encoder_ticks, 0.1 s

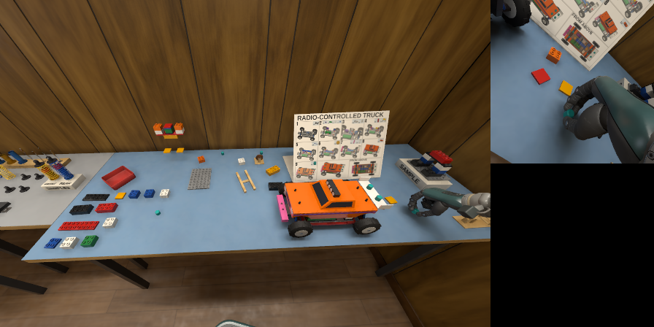R joints 66 69 -75 54 118 -50 -51, 584 -535 861, 4 2 -100, 93 36 4, 8, tips 15 36 123, 24 59 125, 7 59 125, -10 40 59, -21 40 54. Torso joints 668. Base. Camera 134 11 1396, 72 16 -67, 21 -98 0
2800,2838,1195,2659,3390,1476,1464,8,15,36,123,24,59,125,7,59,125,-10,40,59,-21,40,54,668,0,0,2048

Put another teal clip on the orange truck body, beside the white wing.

2805,2841,1196,2663,3386,1471,1469,0,16,45,121,23,54,123,6,54,123,-10,40,58,-21,41,52,668,0,0,2048
